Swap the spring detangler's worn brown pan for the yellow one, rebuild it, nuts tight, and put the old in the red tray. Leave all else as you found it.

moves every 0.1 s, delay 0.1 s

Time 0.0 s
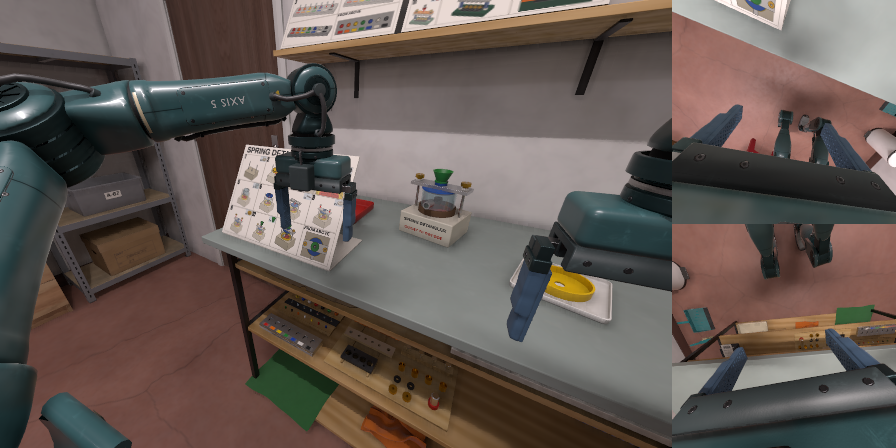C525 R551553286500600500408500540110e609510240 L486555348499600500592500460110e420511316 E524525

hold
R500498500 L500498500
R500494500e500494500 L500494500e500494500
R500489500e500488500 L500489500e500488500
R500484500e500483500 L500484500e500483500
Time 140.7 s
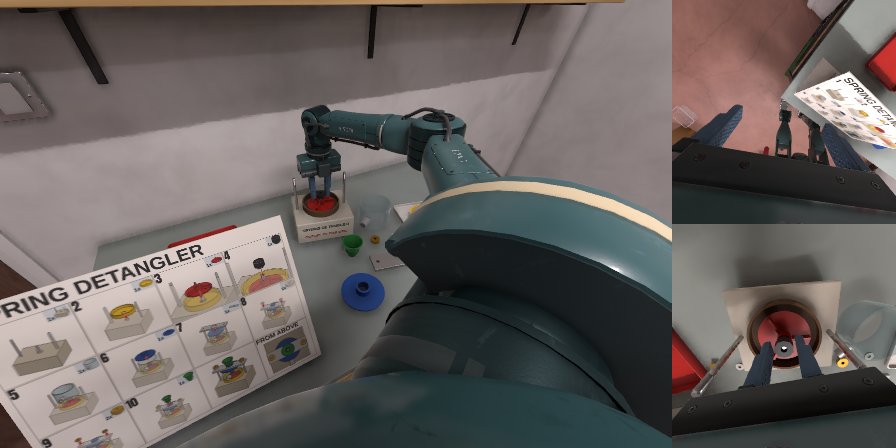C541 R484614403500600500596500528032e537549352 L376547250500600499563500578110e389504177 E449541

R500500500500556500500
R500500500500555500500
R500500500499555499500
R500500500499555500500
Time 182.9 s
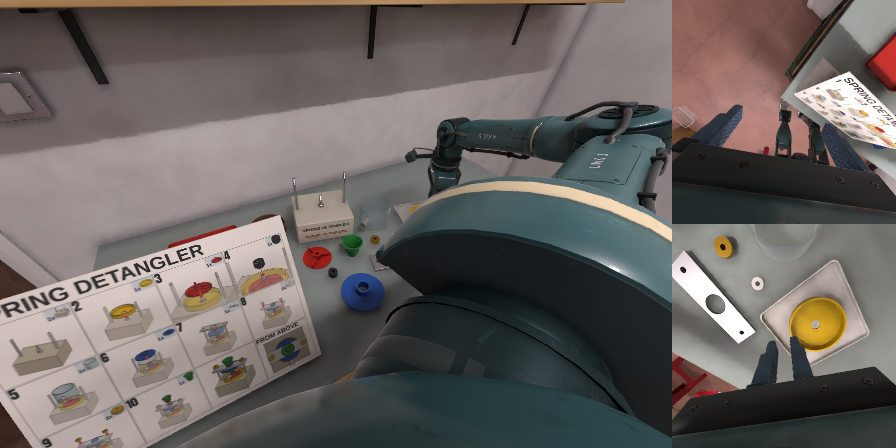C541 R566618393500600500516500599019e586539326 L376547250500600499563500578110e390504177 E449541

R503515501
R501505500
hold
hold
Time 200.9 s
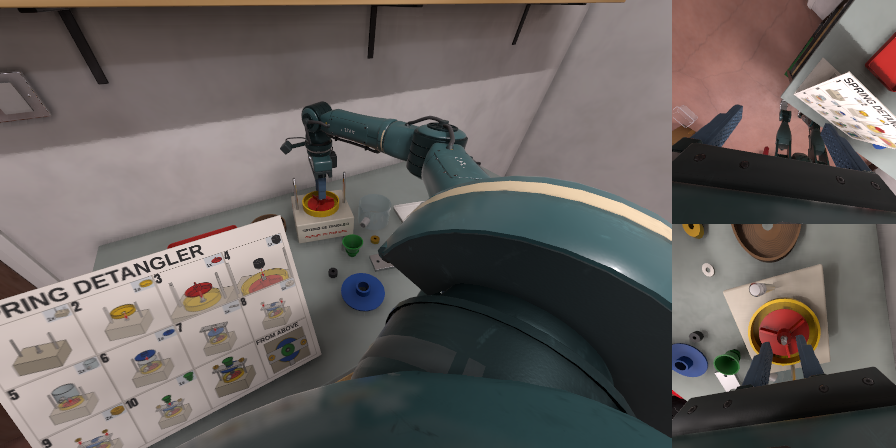C541 R485610403500600501477499597034e538553351 L376547250500600499563500578110e390504177 E449541

R506485469499513500500
R508505460500521500500
R508517456500523500500
R508520455499521500500
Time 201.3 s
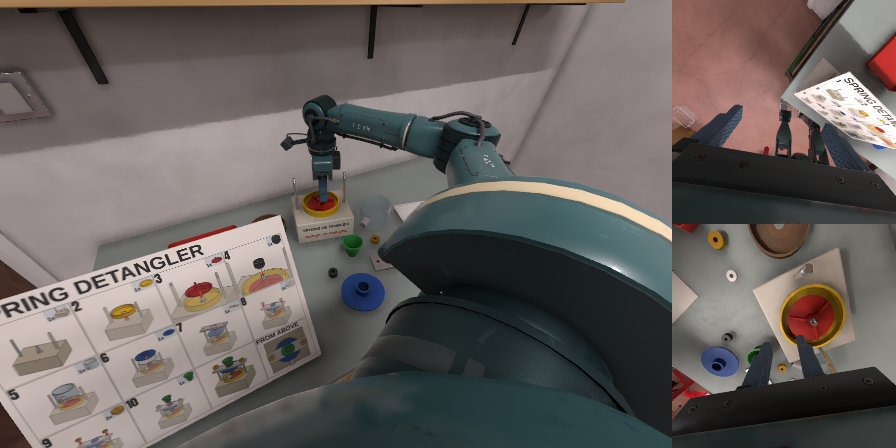C541 R487606388500600501498499600034e549550349 L376547250500600499563500578110e390504177 E449541

R508521455499520500500
R508520455499520500500
R508520455499520500500
R508521457499519500500
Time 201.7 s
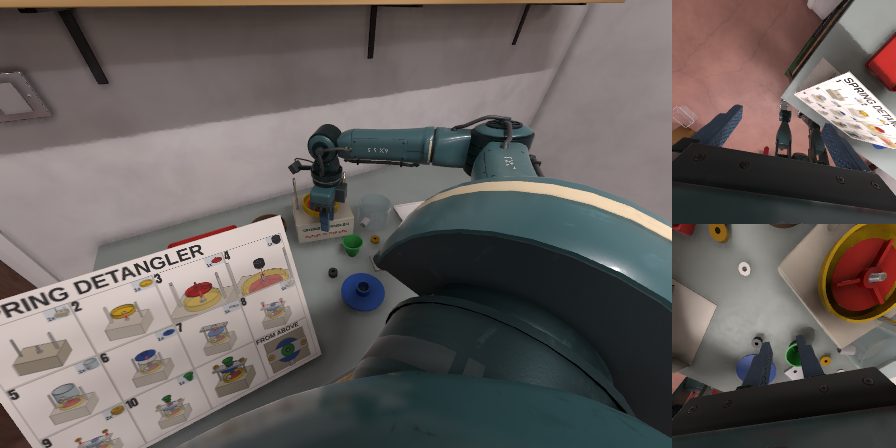C541 R491615368500600501528500596034e560550345 L376547250500600499563500578110e390504177 E449541

R507522461500518500500
R506524467500516500500
R504525479499510500500
R502522491
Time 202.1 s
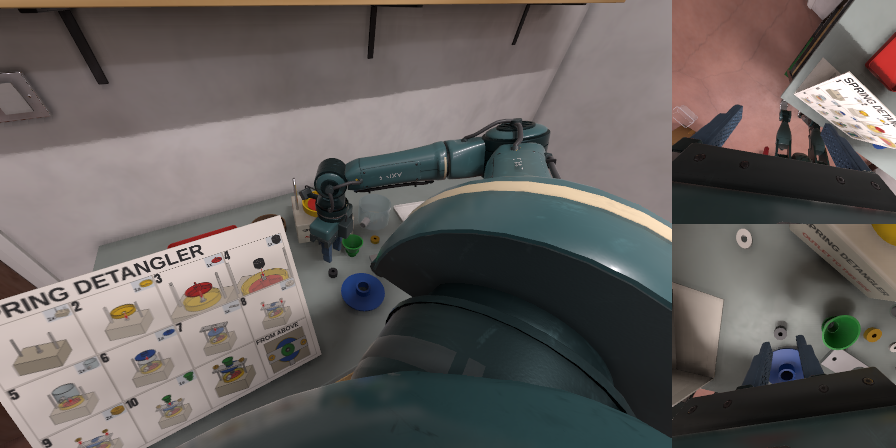C541 R494625352500600500551500586034e565549342 L376547250500600499563500578110e390504177 E449541

R501514497
hold
hold
hold
hold
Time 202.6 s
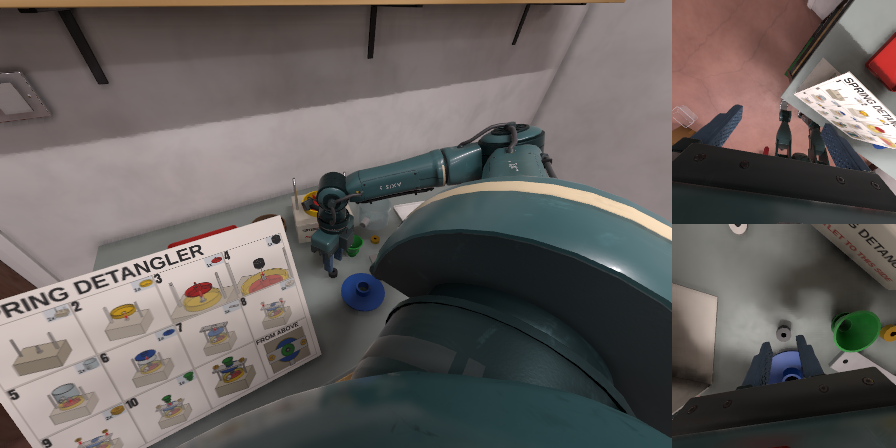C541 R494630351500600500552500585034e565551342 L376547250500600499563500578110e390504177 E449541

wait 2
R499509500
R499518501
R499520500
R500518500
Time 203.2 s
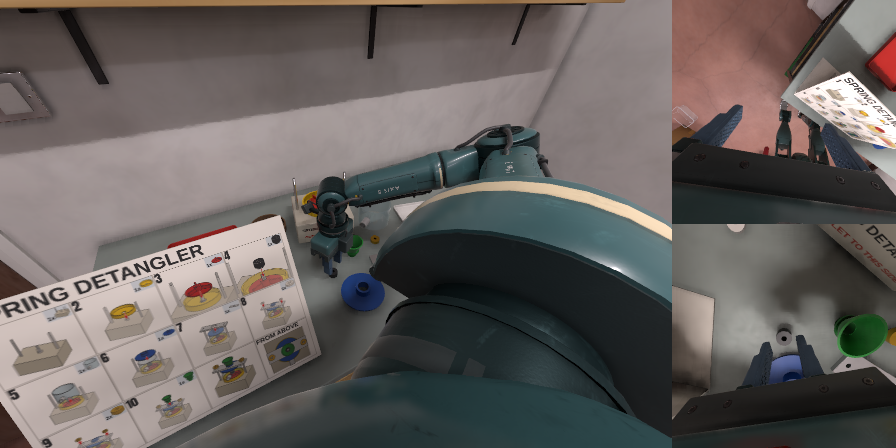C541 R494634351500600500552500585034e564552343 L376547250500600499563500578110e390504177 E449541

R500514500
R500509500
R500505500
hold
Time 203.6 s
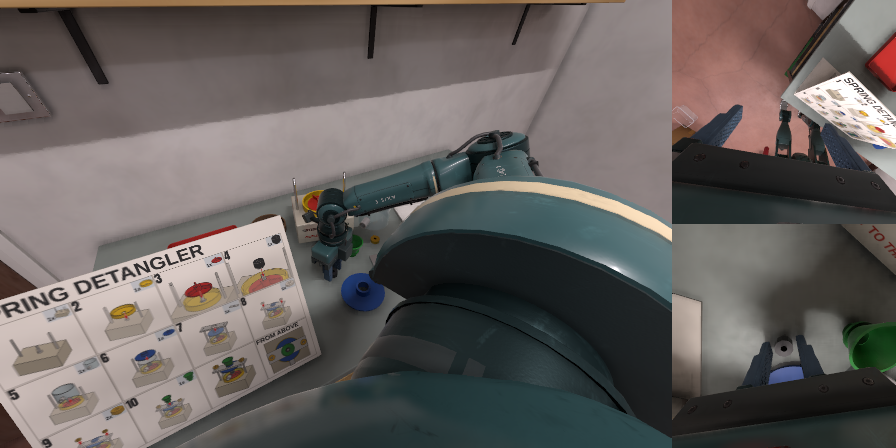C541 R494640351500600500552500585034e562554343 L376547250500600499563500578110e390504177 E449541

hold
R500499500500500500483
hold
hold
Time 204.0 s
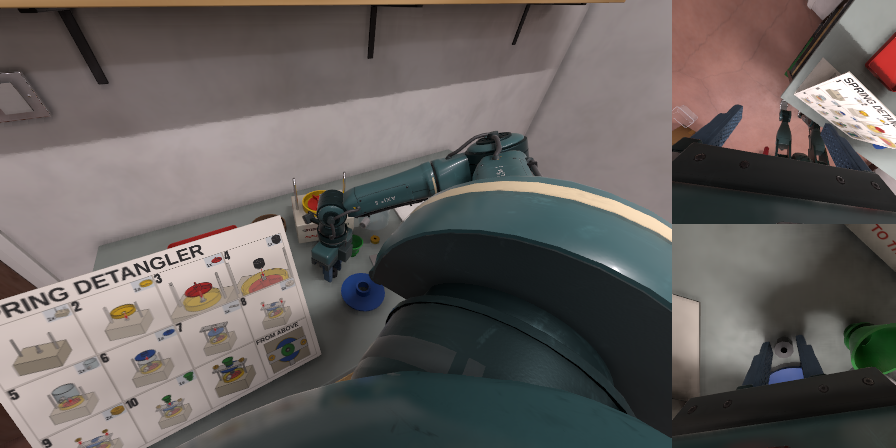C541 R494640351500600500552500585030e562554343 L376547250500600499563500578110e390504177 E449541

hold
hold
hold
R500487500
R500473502
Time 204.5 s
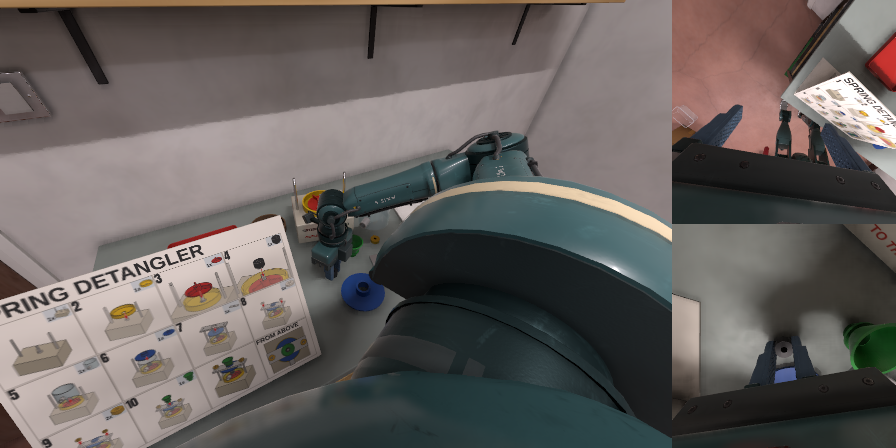C541 R494639351500600500552500585023e562554343 L376547250500600499563500578110e390504177 E449541

R499464509500498500500
R497463516500494500500
R497472519500480499500
R497482519500465499500
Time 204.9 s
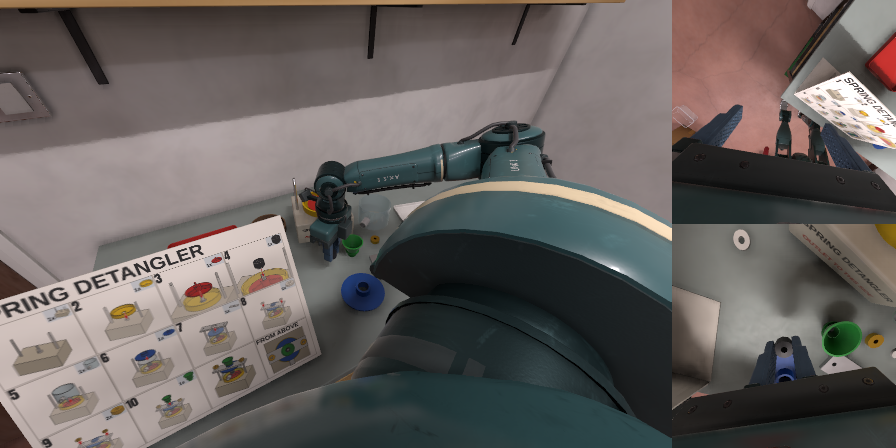C541 R493624356499600500545500589023e565551343 L376547250500600499563500578110e390504177 E449541

R495486523500457500500
R494487529500456500500e491499505
R494486532500457500500e489497506
R494485533500457500500e487500506
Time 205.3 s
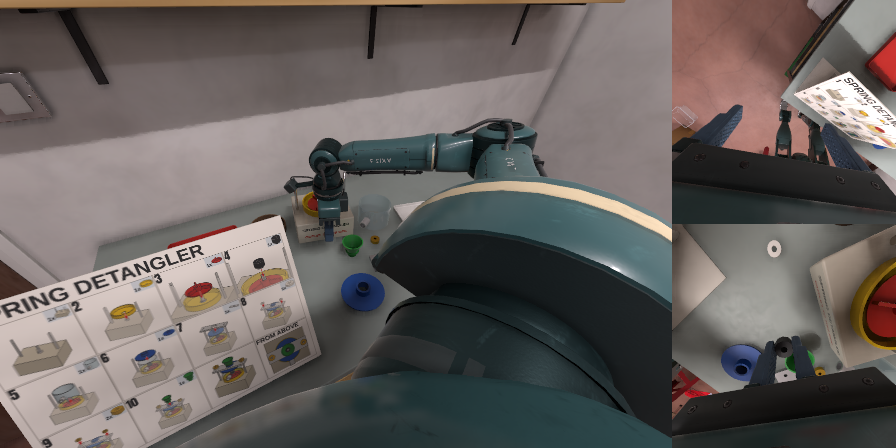C541 R491618367500600500484500599023e562550344 L376547250500600499563500578110e390504177 E449541

R494485534501456500500e486502506
R495486533501455500500
R494486533500456500500
R493486534500456500500
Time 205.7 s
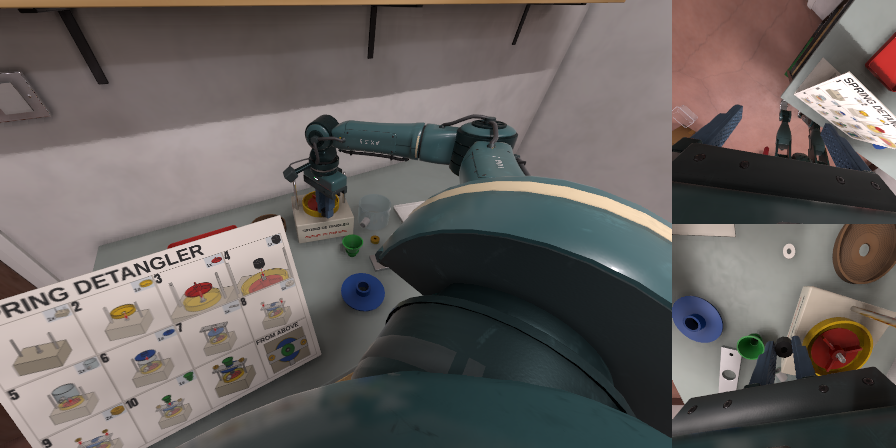C541 R488612382500600500426500568023e555550347 L376547250500600499563500578110e390504177 E449541

R493485534501456501500
R494486532501456501500
R495489528501457500500
R496495523501461500500
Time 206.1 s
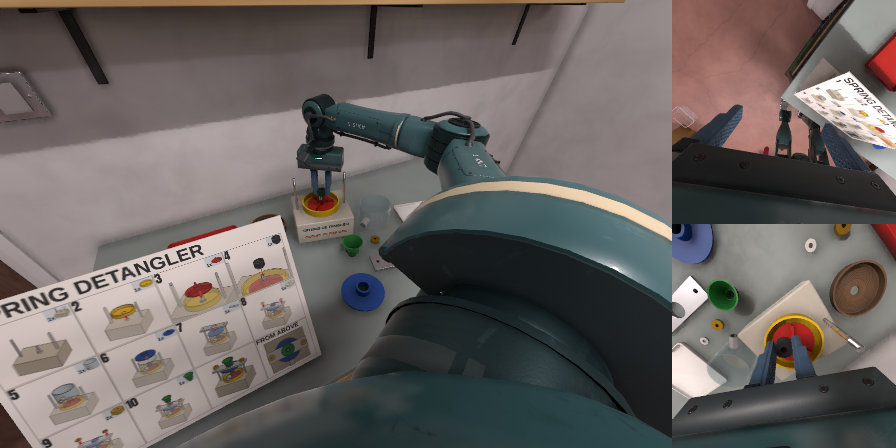C541 R486606397500600500400500508023e546551350 L376547250500600499563500578110e390504177 E449541

R497507517501476500500
R498517512
R499514506
R500505501500499500500
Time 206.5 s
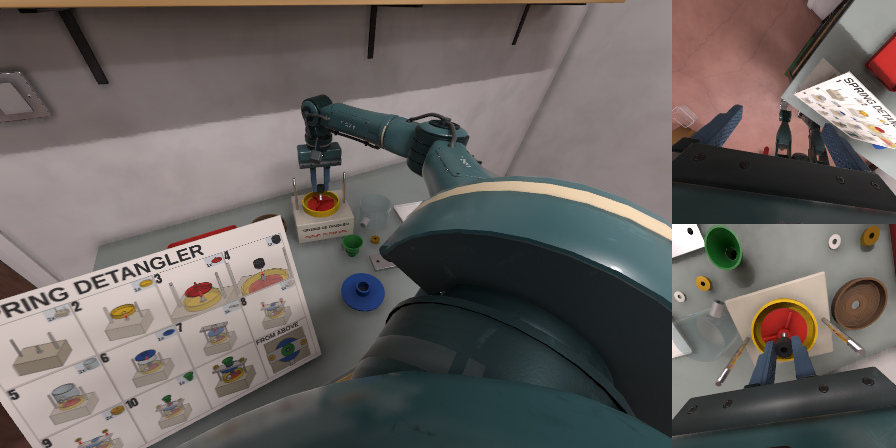C541 R485609403500600500402500480023e539552351 L376547250500600499563500578110e390504177 E449541

hold
R500499500
hold
hold
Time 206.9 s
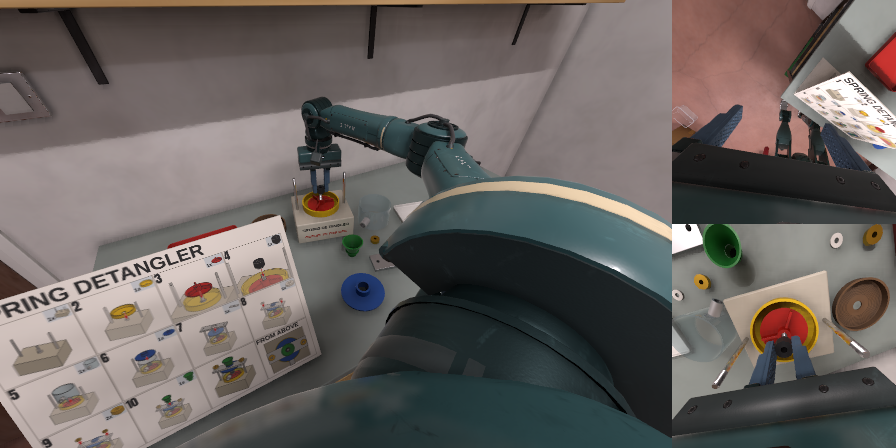C541 R484610404500600500402500479023e538553351 L376547250500600499563500578110e390504177 E449541

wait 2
R500502500
R500504499
R500505499
R500505500
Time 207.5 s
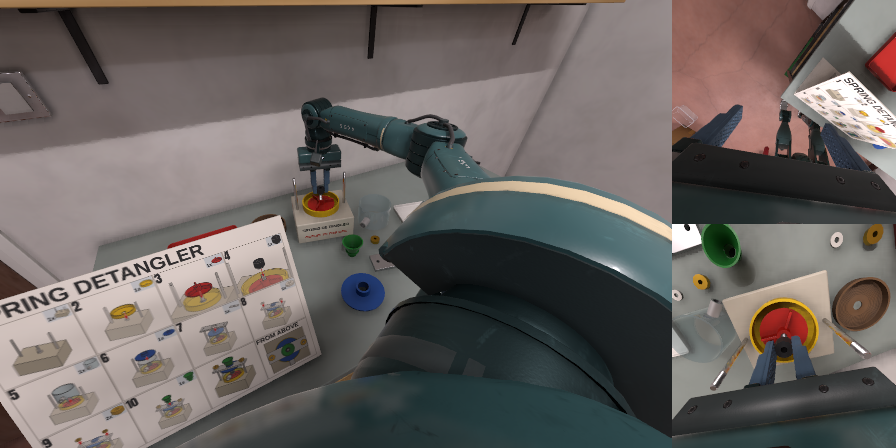C541 R484611403500600500402500479023e538553351 L376547250500600499563500578110e390504177 E449541

R500505500
R500505500
R500505500
R500505500
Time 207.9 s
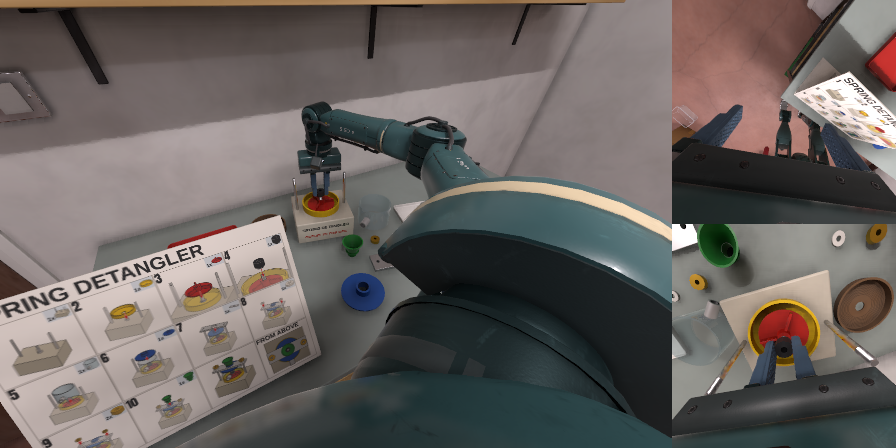C541 R484613403500600500402500479023e538553351 L376547250500600499563500578110e390504177 E449541

hold
R500501501
hold
hold
R500501501500523500500
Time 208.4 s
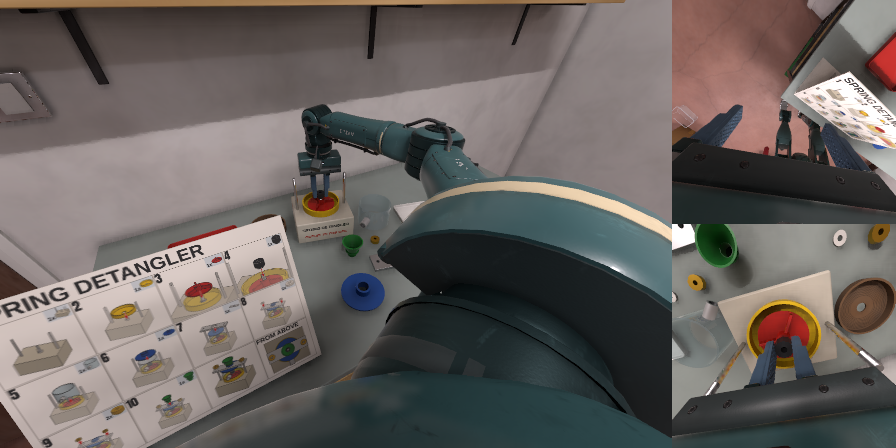C541 R484614403500600500402500479023e538554351 L376547250500600499563500578110e390504177 E449541

R500501501500545500500
R500501501500553500500
R500501501500553500500
R500501501499553500500
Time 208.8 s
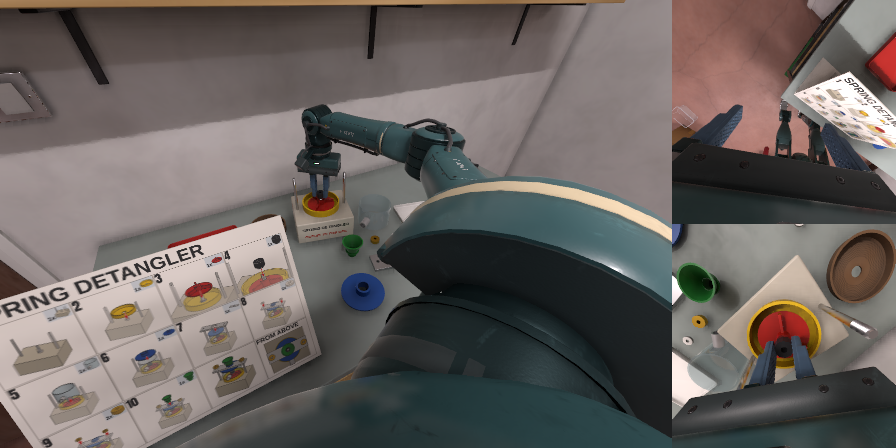C541 R484614403500600500405500531023e538554351 L376547250500600499563500578110e390504177 E449541

R500501501499553500500e497498502
R500501501499554499500
R500501501499554499500
R500501501499554500500
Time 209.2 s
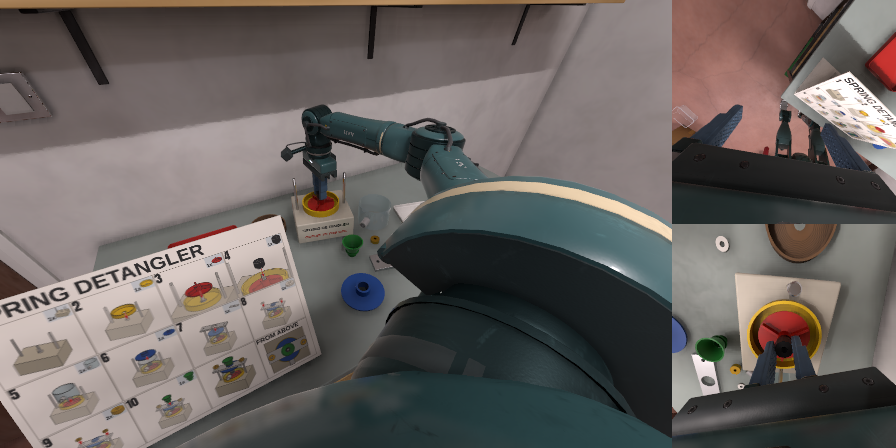C541 R484614403500600500457500590023e538554351 L376547250500600499563500578110e390504177 E449541

R500501501500553500500
R500501501499553500500
R500501501499554500500
R500501501499554499500
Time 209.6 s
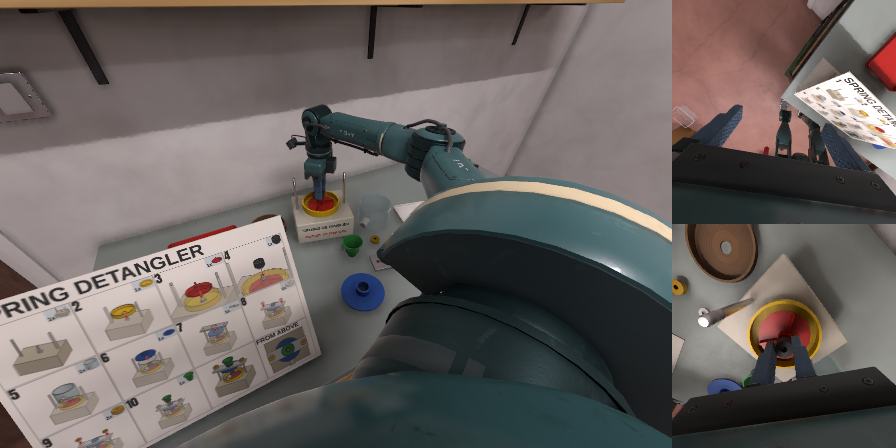C541 R484614403500600500535500594023e538555351 L376547250500600499563500578110e390504177 E449541

R500501501499553500500
R500501501499554500500
R500501501499554500500
R500501501499553500500
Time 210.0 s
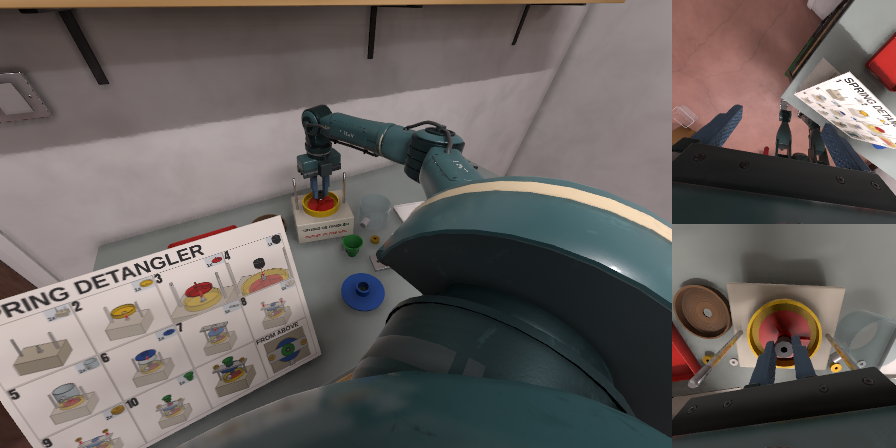C541 R484614404500600500592500539023e538555351 L376547250500600499563500578110e390504177 E449541

R500501501499553500500
R500501501499554500500
R500501501499554500500
R500501501499553500500
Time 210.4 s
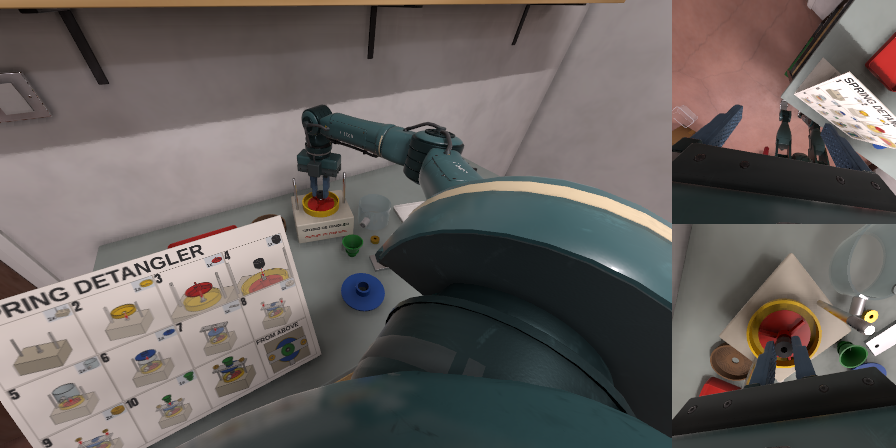C541 R484614404500600500592500461023e538556351 L376547250500600499563500578110e390504177 E449541

R500501501499553500500e500498500
R500501501499554500500
R500501501499554500500
R500501500499553500500
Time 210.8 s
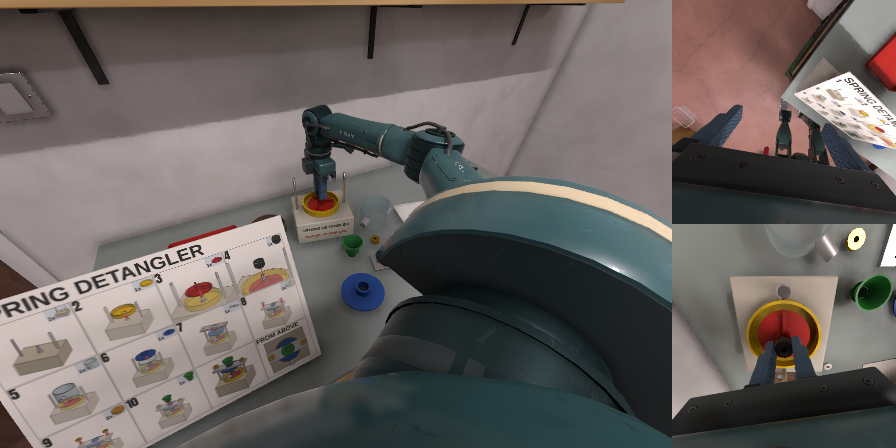C541 R484614404500600500535500406023e538556351 L376547250500600499563500578110e390504177 E449541

R500501500499550500500
R500501500499531500500
R500501501499511500500
hold
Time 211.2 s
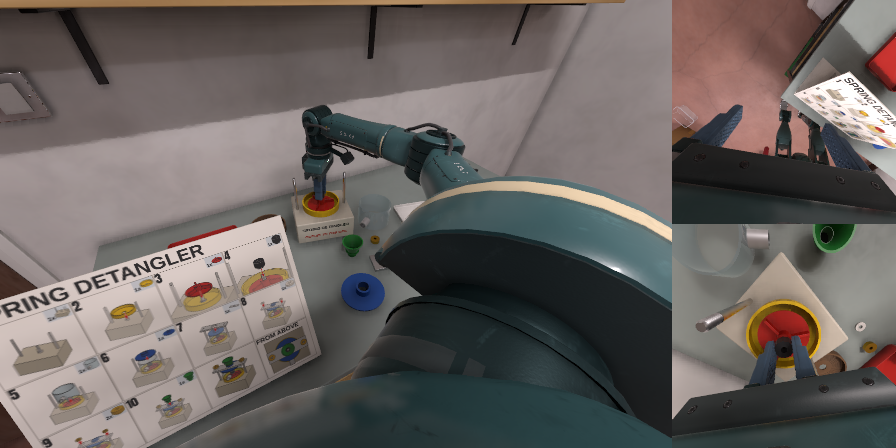C541 R484614403500600501470501405023e538556351 L376547250500600499563500578110e390504177 E449541

hold
R500501501500500500500
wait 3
R500501500500496500510
R500501500500490500509
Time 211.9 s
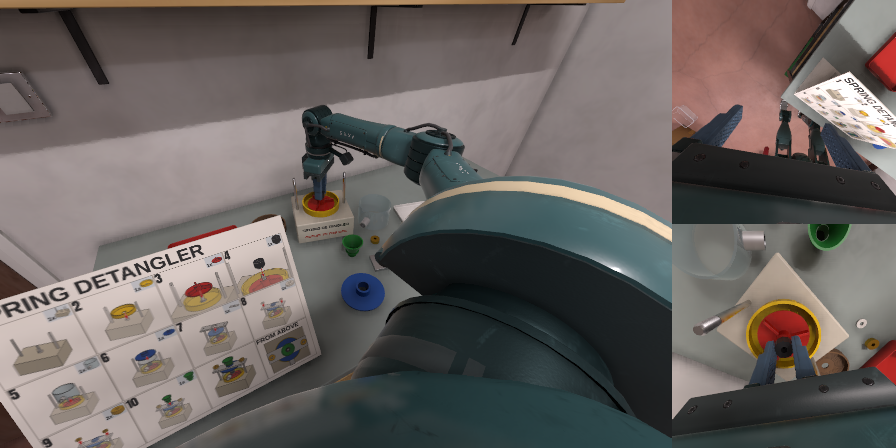C541 R484614403500600501468500405023e538556351 L376547250500600499563500578110e390504177 E449541

R500500500500472500500
R499499500500454500500
R499500500500446500500
R500500500500445500500
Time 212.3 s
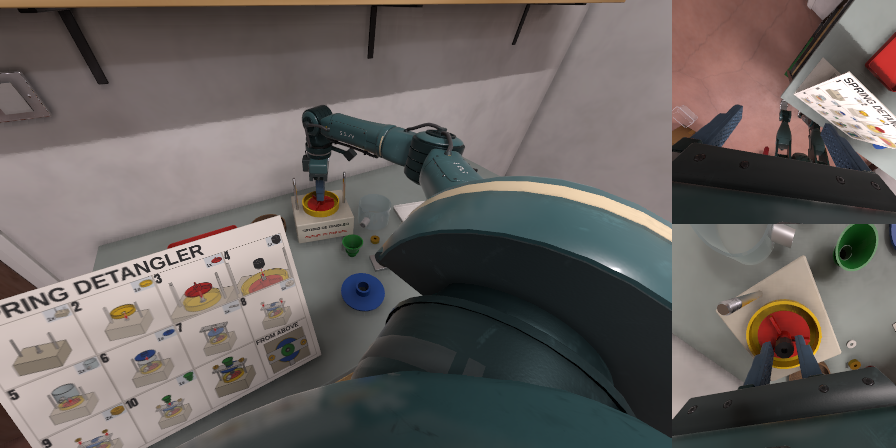C541 R484614403500600500508500400032e538556351 L376547250500600499563500578110e390504177 E449541

R500500500501445500500
R500500500501445501500
R500500500500445500500
R500500500500445500500
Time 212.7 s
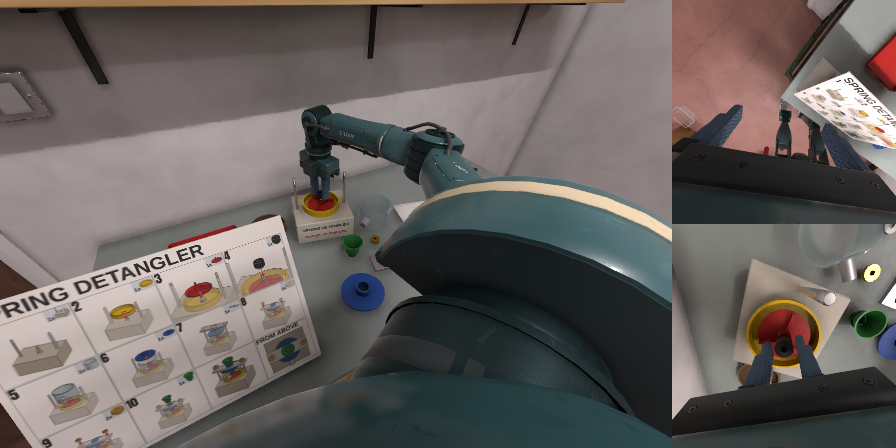C541 R484614403500600500579500439032e538556351 L376547250500600499563500578110e390504177 E449541

R500500500500445500500
R500500500501445501500
R500500500501445501500
R500500500501445500500
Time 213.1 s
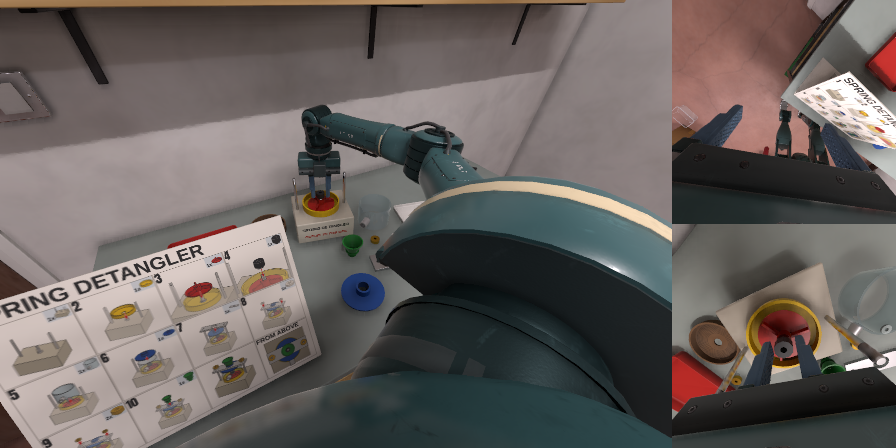C541 R484614403500600500598500518032e538555351 L376547250500600499563500578110e390504177 E449541

R500500500500445500500
R500500500500445500500
R500500500500445500500
R500500500501445501500
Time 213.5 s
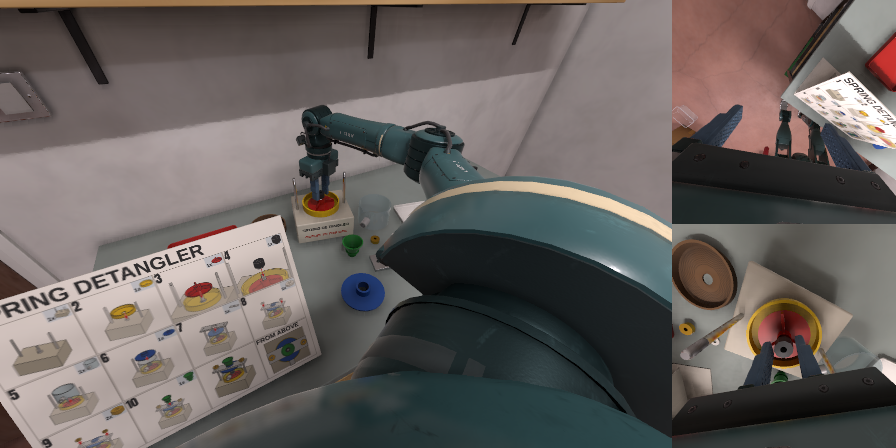C541 R484614403500600500553500585032e538555351 L376547250500600499563500578110e390504177 E449541

R500500500500444501500
R500500500500444500500
R500500500501445500500
R500500500501445500500
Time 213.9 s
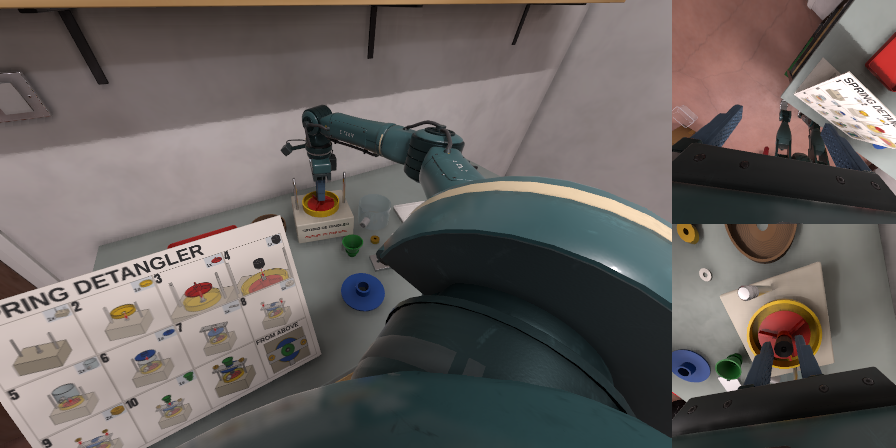C541 R484614403500600500472500596032e538555351 L376547250500600499563500578110e390504177 E449541

R500500500500445500500
R500500500500445500500e500497500
R500500500500445500500
R500500500500445500500
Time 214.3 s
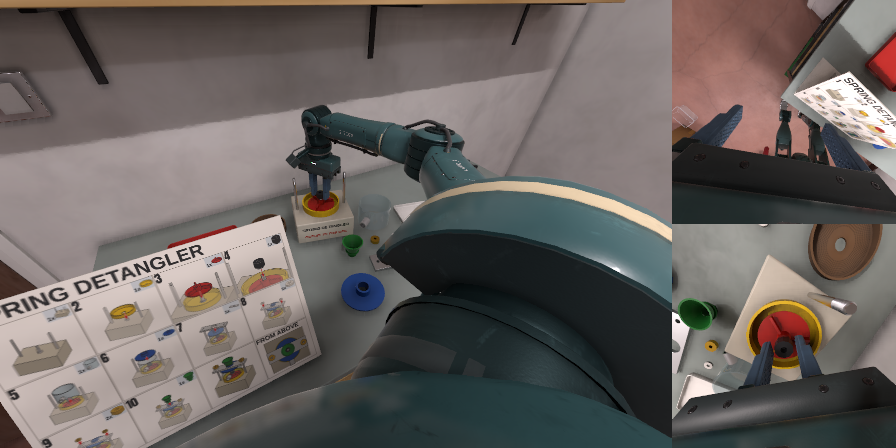C541 R484614403500600500410500543032e538554351 L376547250500600499563500578110e390504177 E449541

R500500500500445501500
R500500500501449501486
R500500500501471500500
R500500500500498500500
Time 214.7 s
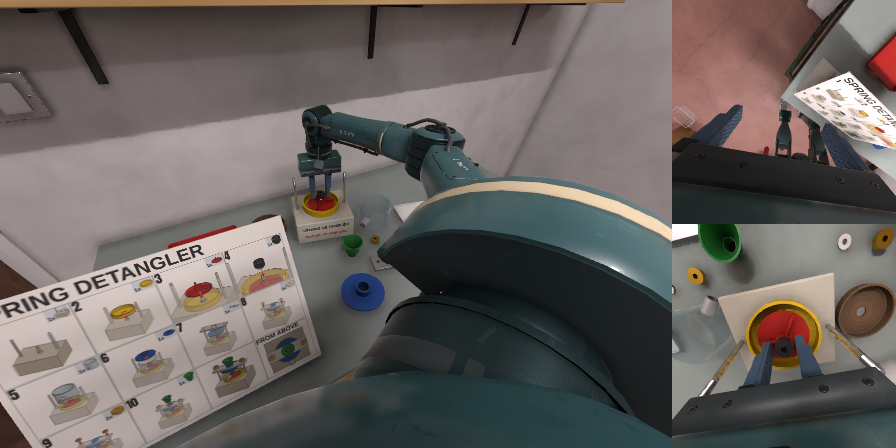C541 R484614403500600500407500464030e538554351 L376547250500600499563500578110e390504177 E449541

R500500501499526500500
R500500501499546500500
R500500501500554500500
R500500501500555500500
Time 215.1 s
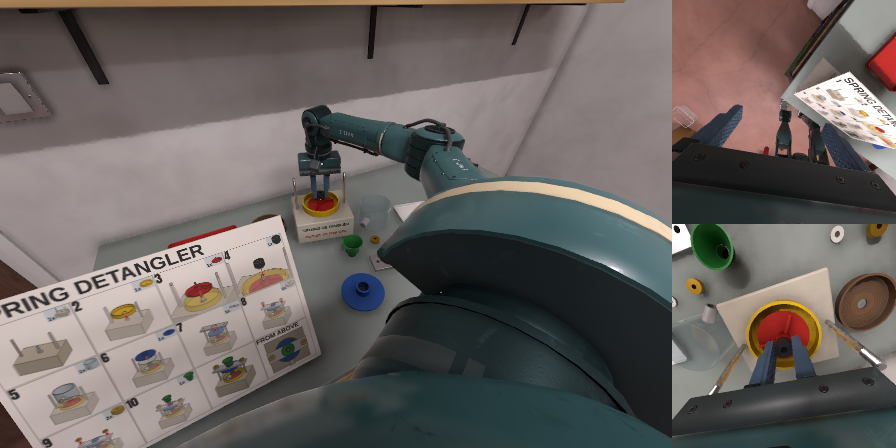C541 R484614403500600500400500493023e538554351 L376547250500600499563500578110e390504177 E449541

R500500501499555500500
R500500501499556500500
R500500501499556500500e500497500
R500500500499556499500
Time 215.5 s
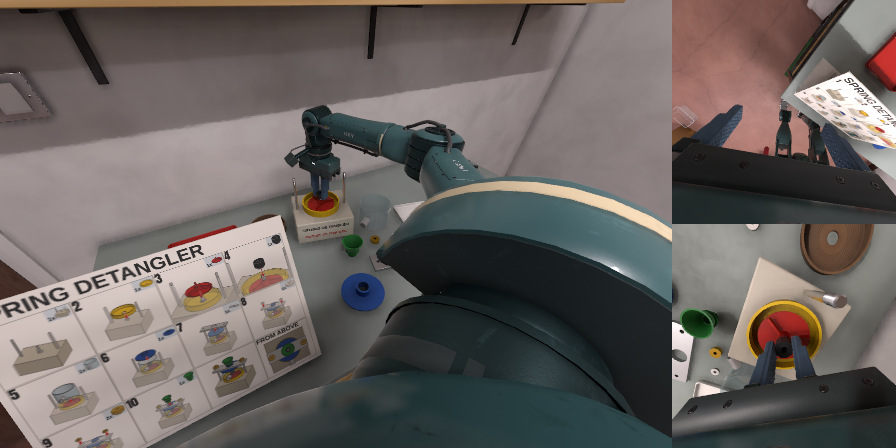C541 R484614403500600500428500569023e538555351 L376547250500600499563500578110e390504177 E449541

R500500500499556499500
R500500500499555500500
R500500500499555500500
R500500500499556500500
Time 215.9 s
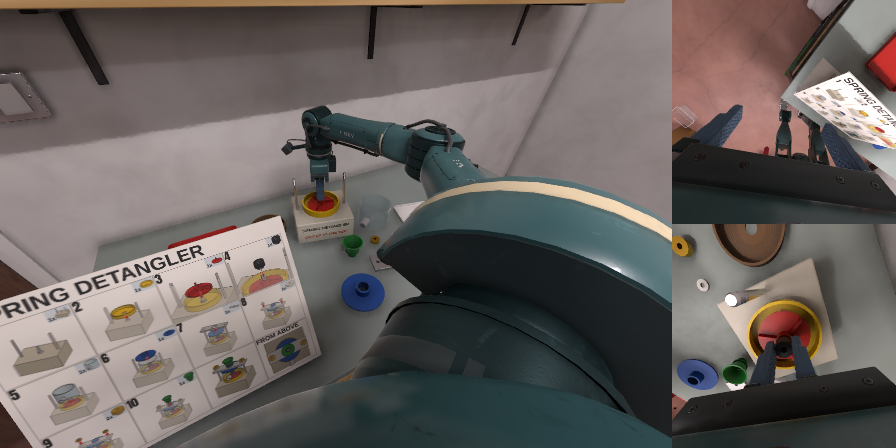C541 R484615403500600500503500600023e538555351 L376547250500600499563500578110e390504177 E449541

R500500500499555500500
R500500500499555500500
R500500500499555500500
R500500500499555500500
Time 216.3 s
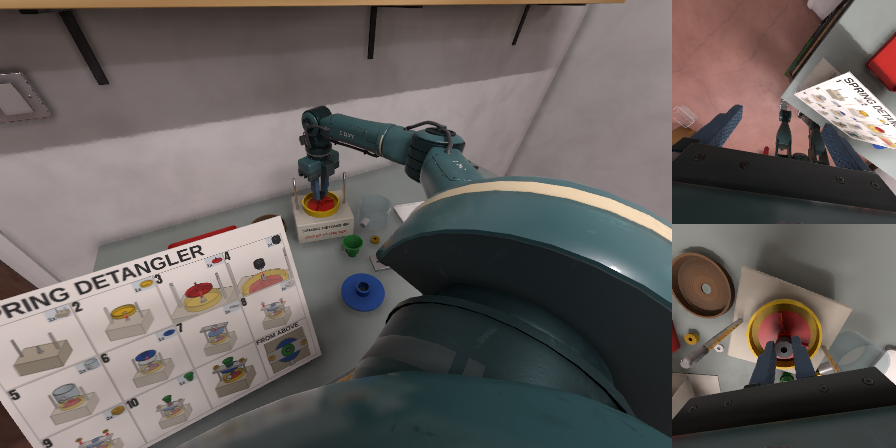C541 R484615403500600501576499565023e538555351 L376547250500600499563500578110e390504177 E449541

R500500500499556500500
R500500500499556500500
R500500500499555500500
R500500500499555500500
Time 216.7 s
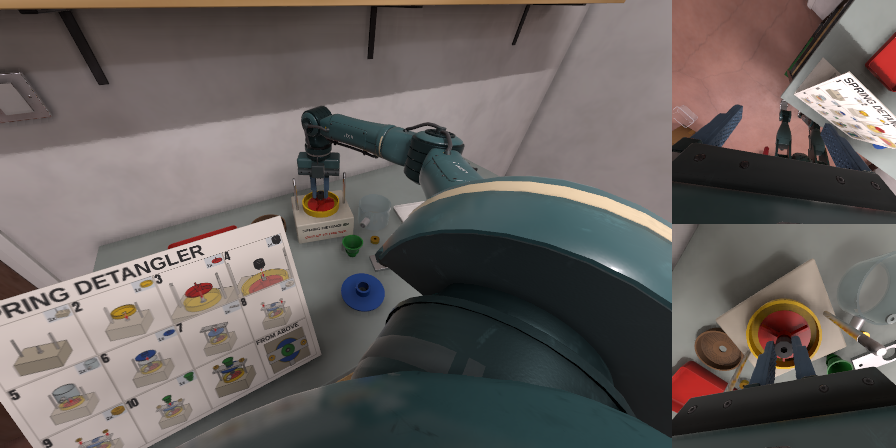C541 R484615403500600501599500486023e538556351 L376547250500600499563500578110e390504177 E449541

R500500500499555500500
R500500500499555501500
R500500500499556501500
R500500500499556500500
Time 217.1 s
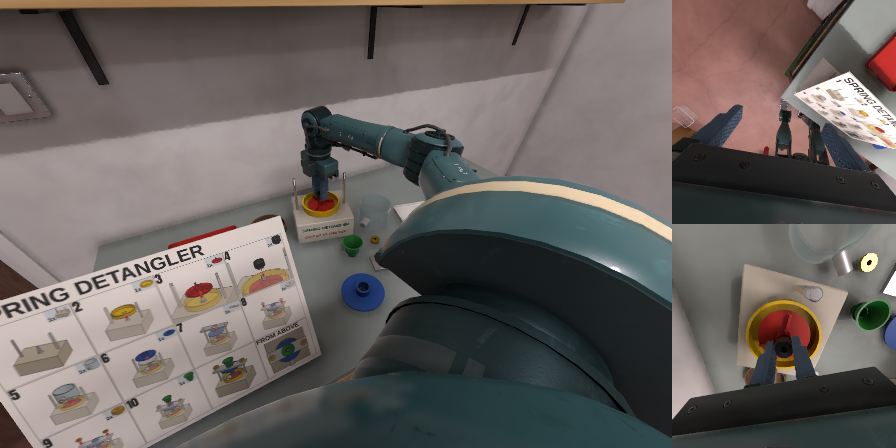C541 R484615403500600501556500417023e538557351 L376547250500600499563500578110e390504177 E449541

R500501500499555500500
R500501500499551500500e499498501
R500500500499532500500
hold
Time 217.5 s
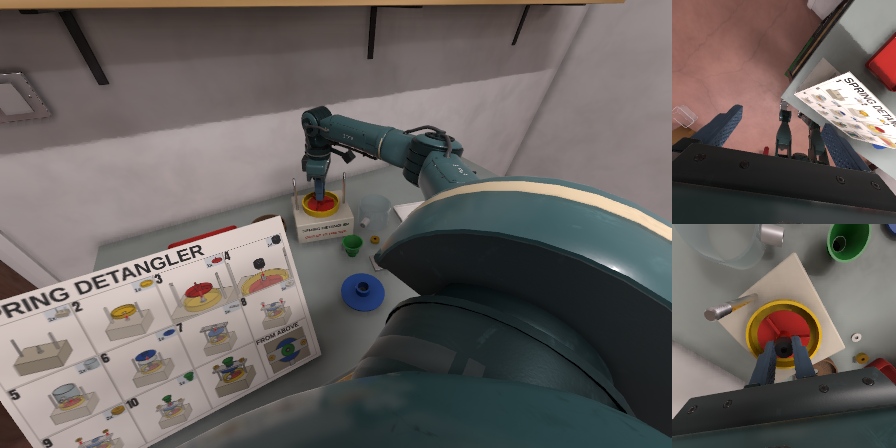C541 R484615403500600501478501402023e538557351 L376547250500600499563500578110e390504177 E449541

hold
hold
R500500500499497500510
R500500500499491500509
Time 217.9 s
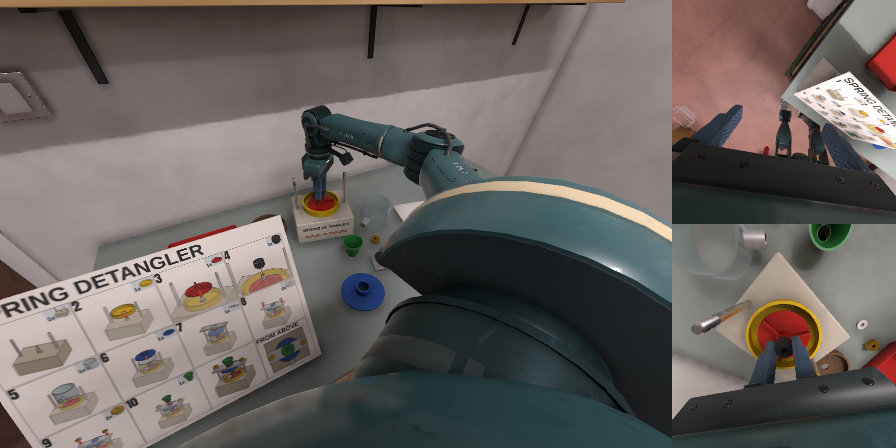C541 R484614403500600501469501405023e538556351 L376547250500600499563500578110e390504177 E449541

R500500500500473501500
R500500500500455501500
R500500500500446500500
R499500500500445500500
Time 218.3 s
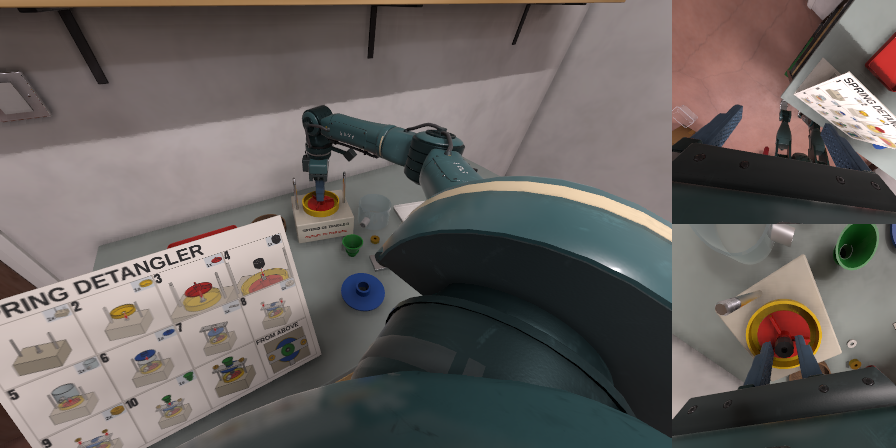C541 R484614403500600500508500400032e538556351 L376547250500600499563500578110e390504177 E449541

R500501500501445500500
R500501500501445500500
R501500500500445500500
R500500500500445500500
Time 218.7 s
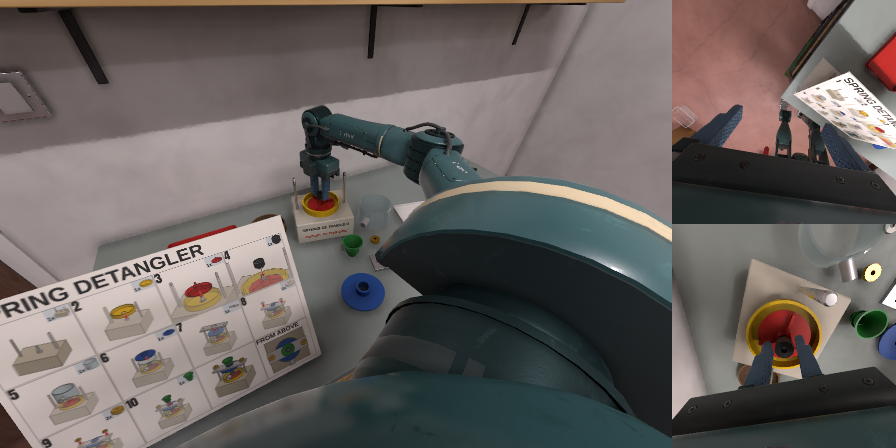C541 R484615403500600500579500439032e538556351 L376547250500600499563500578110e390504177 E449541

R500500500501444501500
R500500500501444501500
R500500500500445500500
R499500500500445500500
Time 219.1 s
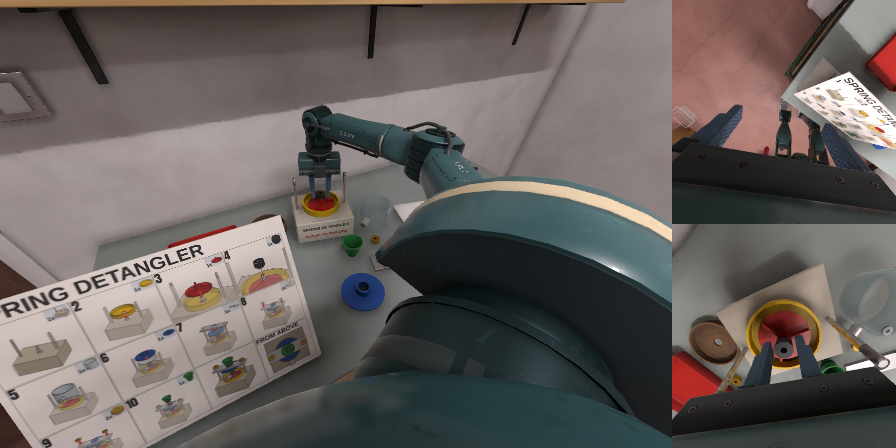C541 R484615403500600500598500518032e538556351 L376547250500600499563500578110e390504177 E449541

R500500500500445500500
R500499500501445501500
R500499500501445501500
R500500500500445500500
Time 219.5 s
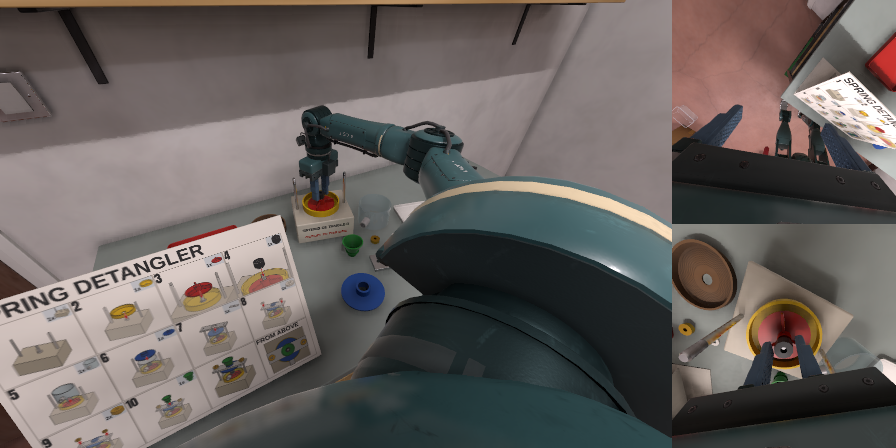C541 R484614403500600500552500585032e538555351 L376547250500600499563500578110e390504177 E449541

R500500500500445500500
R500500500501445500500
R500500500501445500500
R500500500500445500500
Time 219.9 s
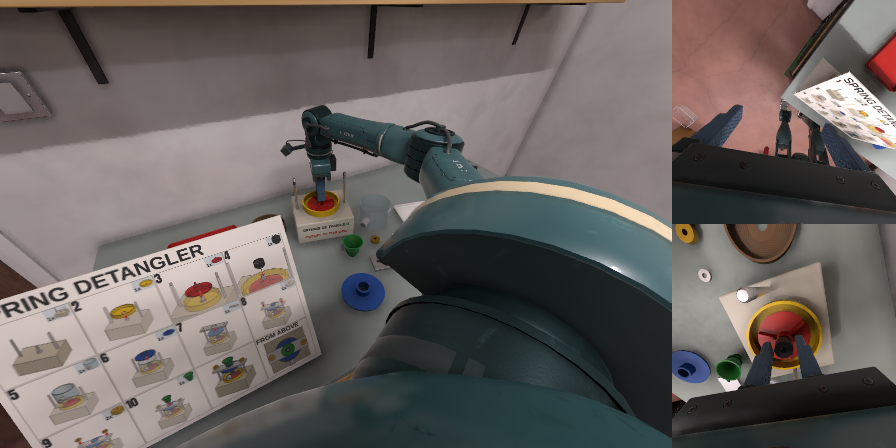C541 R484614403500600500472500596032e538555351 L376547250500600499563500578110e390504177 E449541

R500500500500445500500e499496501
R500500500500445500500
R500500500500444501500
R500500500500444501500
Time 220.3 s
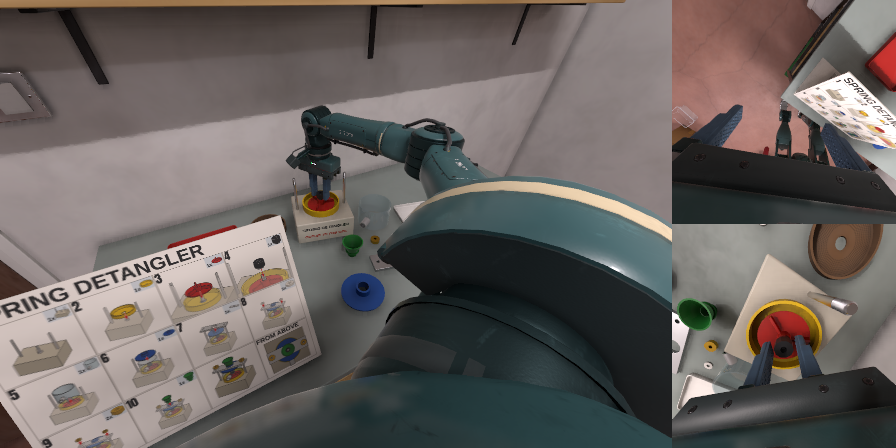C541 R484615403500600500410500544032e538554351 L376547250500600499563500578110e390504177 E449541

R501500500501445500500
R500500500501450500486
R500500500500471500500
R500500500500497500500
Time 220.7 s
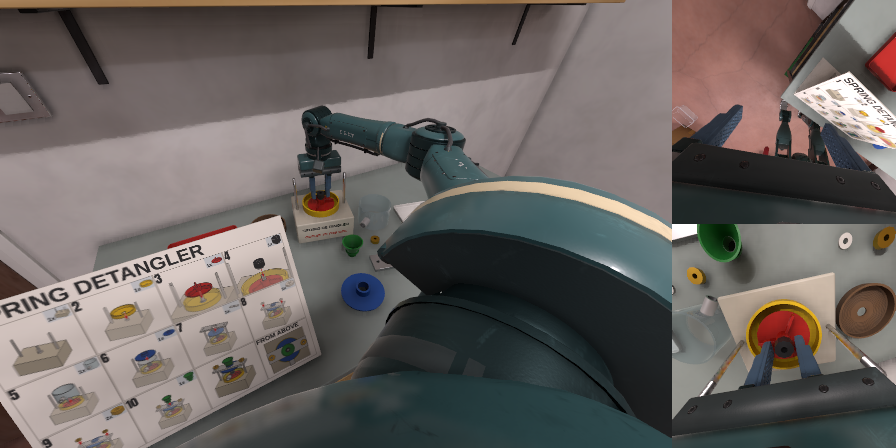C541 R484615403500600500406500465026e538554351 L376547250500600499563500578110e390504177 E449541

R500500500500525500500
R500500500500546500500
R500500500499554500500
R500500500499555500500
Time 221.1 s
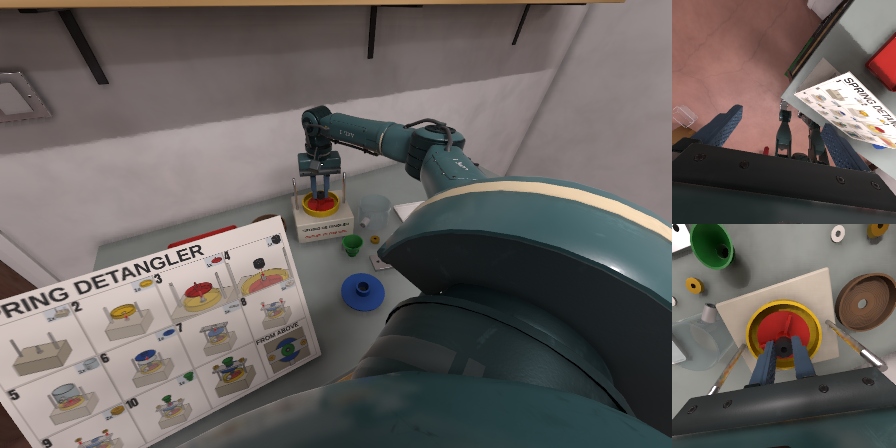C541 R484615403500600500400500493023e538554351 L376547250500600499563500578110e390504177 E449541

R500500500499556500500
R500500500499556500500
R500500500499555500500
R500501500499555500500
